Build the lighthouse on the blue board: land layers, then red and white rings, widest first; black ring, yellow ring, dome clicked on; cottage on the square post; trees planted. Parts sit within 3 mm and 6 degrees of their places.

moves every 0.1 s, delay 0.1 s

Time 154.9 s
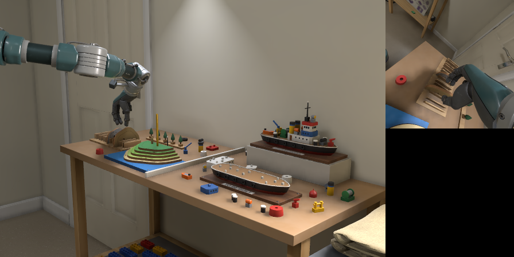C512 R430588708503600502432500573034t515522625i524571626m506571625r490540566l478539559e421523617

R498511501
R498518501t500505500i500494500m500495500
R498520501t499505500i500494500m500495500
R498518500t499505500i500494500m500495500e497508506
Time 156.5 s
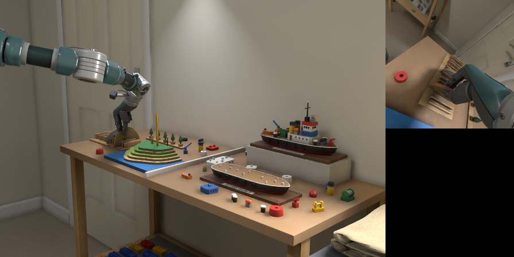C512 R430598709502600502432500573001t515537624i524552626m505553625r490540563l479539557e420527620

R499490499l501501498
R499479498t509551464r500500497l500500498
R502463494500498496500
R504454487500495493500r500501497l500500498
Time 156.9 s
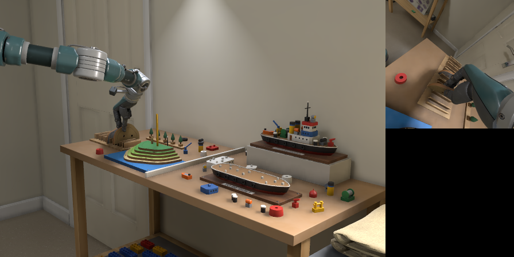C512 R430593709503600502431500573001t515537624i524552626m506553625r490540560l479540554e420525618

R506456479499492489500e506473479
R507465472499490486500
R509470469499489484500r500501499l500501499
R509471468499488484500
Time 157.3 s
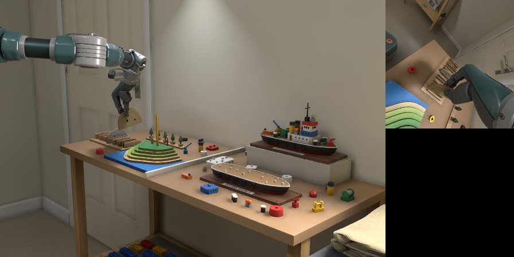C512 R434577699520598504425513564001t515537624i524552626m506553625r490541557l479540552e423515609

R509471469499488484500
R509471469499488484500r499501499l500501499
R510471468499488484500
R510471468499489484500
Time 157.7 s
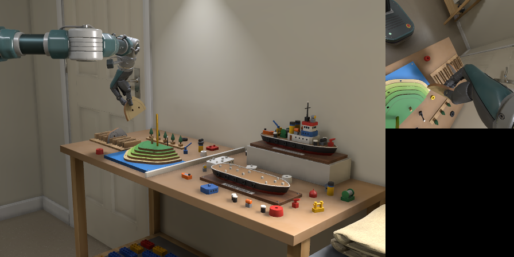C512 R440564686542591509420532551001t515537624i524552626m506553625r490542556l478541551e423509595

R509473469499489484500
R509476471499488484500
R509481475499488484500
R509486478499489484500
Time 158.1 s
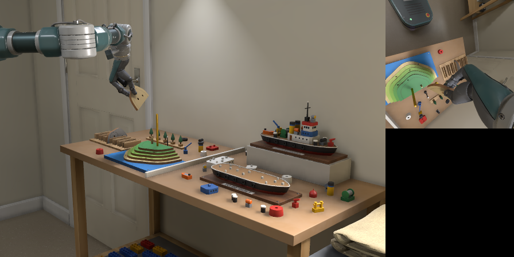C512 R446554674560579517422551537001t515537624i524552626m506553625r490542556l478542551e421506582

R508491481499489484500
R508496484499489483500
R508501488499488483500
R507506491499488484500
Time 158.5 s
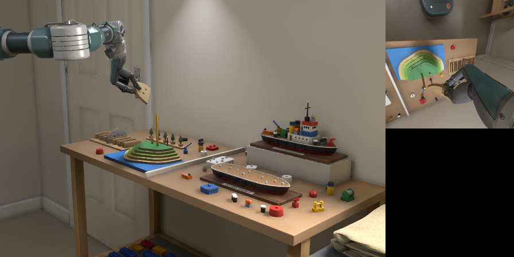C512 R450550667573563527432569525001t515537624i525552626m506553625r490542556l478542551e418506573

R507509492499489484500
R507511493499489484500
R507511493499488483500
R507511494499488483500
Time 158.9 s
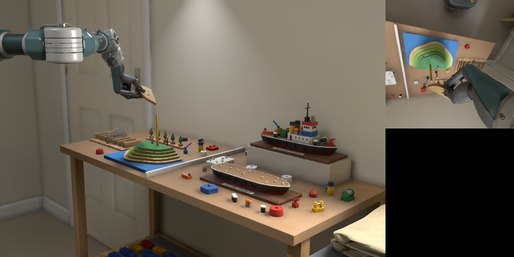C512 R455554664580545539446583514001t515537624i525552626m506553625r490542556l478542551e415508567

R507511493499488484500
R508511493500488484500
R508511493500488484500
R508511493499489484500
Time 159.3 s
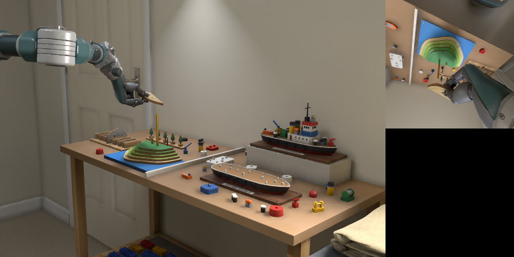C512 R459558662581526553466594507001t515537624i525552626m506553625r490542556l478542551e412510561

R508511494499489484500
R508511494500489484500
R507511494500489485500
R506512494499491488500
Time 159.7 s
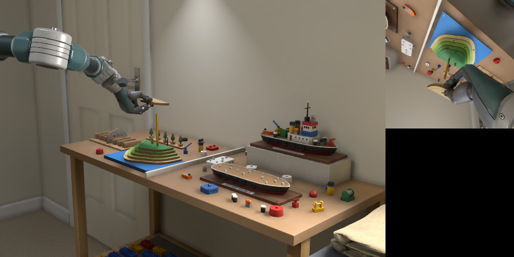C512 R463562661575508565487599503001t515537624i525552626m506553625r490542556l478542551e410510556

R503514497499495493500
R500514499500498497500
R498509500
hold
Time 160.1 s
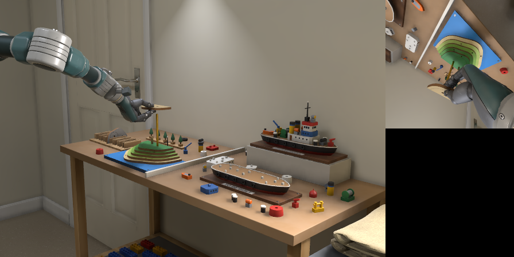C512 R464567660571501570497600502001t515537624i525552626m506553625r490542556l478542551e409511555

hold
hold
hold
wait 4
R497504499502500500500
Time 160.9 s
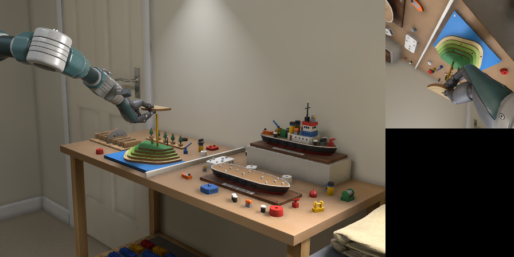C512 R464567660571501570496600502001t515537624i525552626m506553625r490542556l478542551e409511555

R497509497503500500500
R497512497
R498511499500500501500
R498510500499500502500
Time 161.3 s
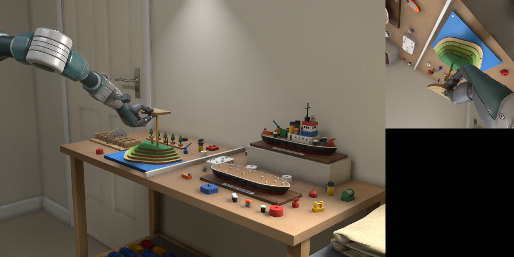C512 R464571659571500570496600504001t515537624i524552626m506553625r490542556l478542551e409511556

R498508500498500502500
R498505500498500501500
hold
hold
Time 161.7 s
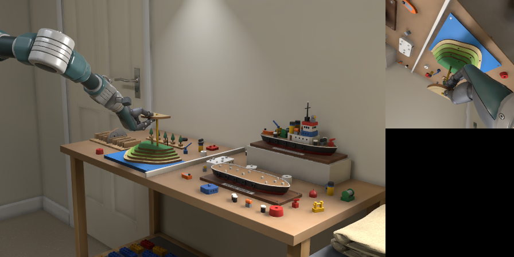C512 R464575659571503570494600502001t515537624i524552626m506553625r490542556l478542551e410512557

hold
R499498499498500502500t509546471i491474486m498479486r500501499
R499498499494500504500t507541477i493477488m498482489
R499498499490500506500t506534484i494481491m499486492
R499500500487500509500t505529487i495483493m499488493
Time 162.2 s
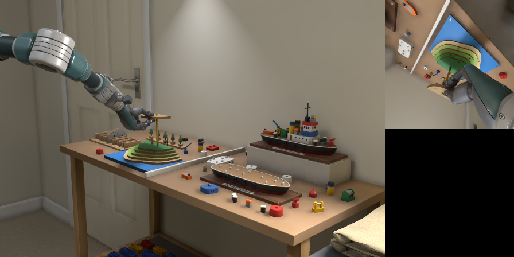C512 R464574659571508570491600498001t515537624i525552626m506554625r490543556l478542551e410512557

R499504500486500512500t505527489i496484493m499489494
R498509500486500513500t505524491m500490495
R498514500487500513500t503522491i500483493m499491495e511498518
R499518500489500511500t504523492i493490496e511498519
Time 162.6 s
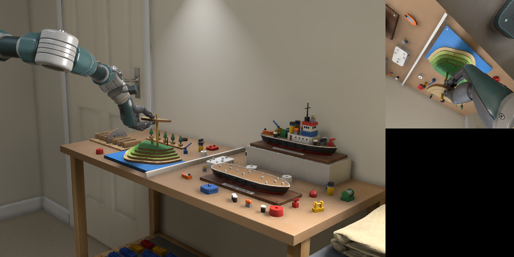C512 R464577659568531567477595479002t515536625i528551626m505555626r490543556l478542551e413512562

R500525500492500509500m500491495e510500519
R499531500494500506500t504522492
R499527500496500504500
R498521500t505521493
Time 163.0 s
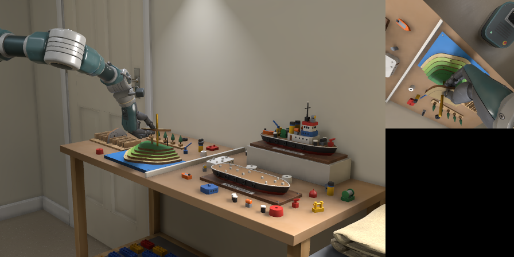C512 R464587659562547562465588468003t514536625i524553626m506555626r490543556l478542551e416512569

R498511500t505520493
R499505500499500501500
R499502500
hold
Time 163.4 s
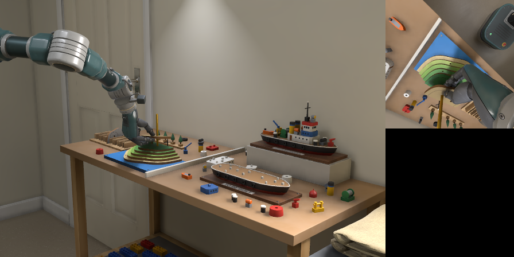C512 R463592659561550562464587466003t514536625i524553626m506555626r490543556l478542551e417513571

hold
R499501500498501501500
R499502500497501503500
R499505501494501506500
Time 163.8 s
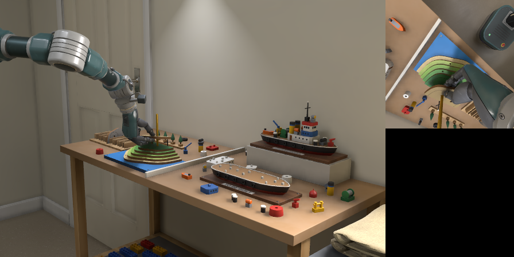C512 R463592659561551560462586465004t514536625i524553626m506555626r490543556l478542551e418513572

R500508501492501508500
R500508501493500508500
R500506500495500506500
hold
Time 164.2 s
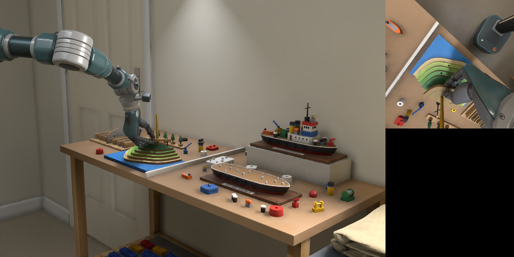C512 R463595659556562556454579459004t514535625i524554627m506555626r490543556l478542551e419513576

hold
R499503500498500501500
hold
hold
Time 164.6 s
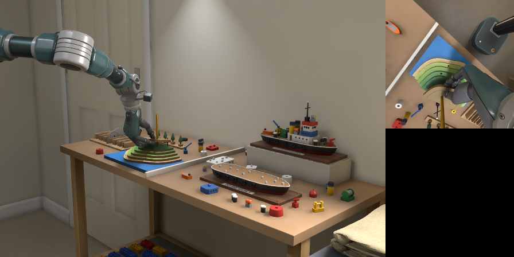C512 R463595659555563555453577457005t514535625i524554627m506555626r490543556l478542551e420513577

R499499500500500500500
hold
R499500500
hold
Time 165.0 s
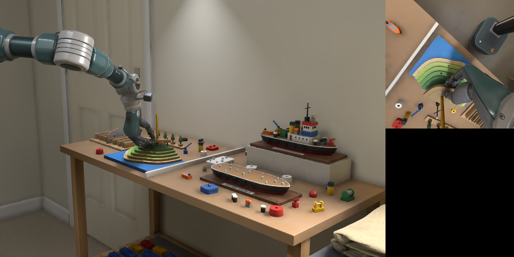C512 R463595659555563555453578458005t514536625i525555627m506556626r490543556l478542551e419513577

R498499500500500500500
Rt506520493i496485494m500489494
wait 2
R499499500499500501500t505519494i496486495
R500501500497500502500t502509498i498493498m499495498
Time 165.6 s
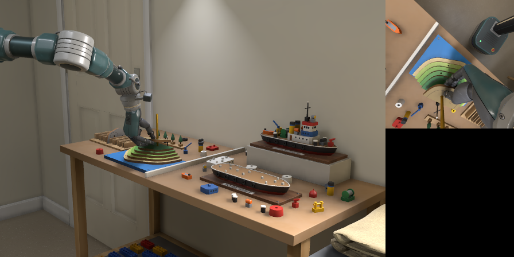C512 R463595659555563556454578458004t515536625i525554627m507556626r490543556l478542551e419513577

R501503500495500504500t500499500i500499500m499500500
R500503500494501505500i500500499m500501500
R500502500494501505500t501499500i500501500m500502500
R498499499496500504500t501500499i499502499m500503499
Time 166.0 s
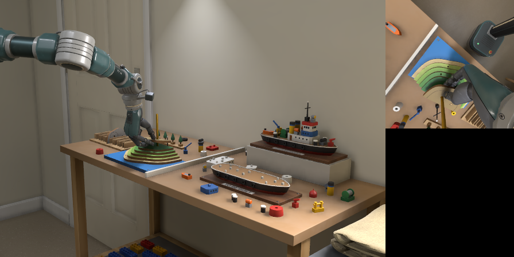C512 R463595659552568552450574454009t514533625i525556627m506557627r490543556l478542551e420513580

R496497497498500502500t501499500i500504500m500504500
R493496494499500501500t501494499i500511498m500508499r500499502l500499501
R492495493t501488499i500516496m500511500r500498506l501498505
R490493493t500489499i499519497m500510499r500499505l500499504
